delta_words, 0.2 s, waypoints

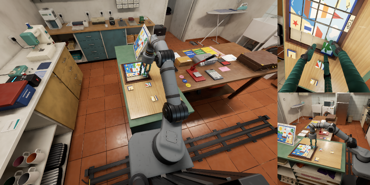R 48 590 681, -17 98 -4, 26 8 96, 57. Base. Head -10 52. Camera 647, 0 79 61, 100 0 0

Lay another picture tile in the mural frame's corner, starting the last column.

R right 1 down 6 away 1 tipaway 1 close 5 B500500500 E500500
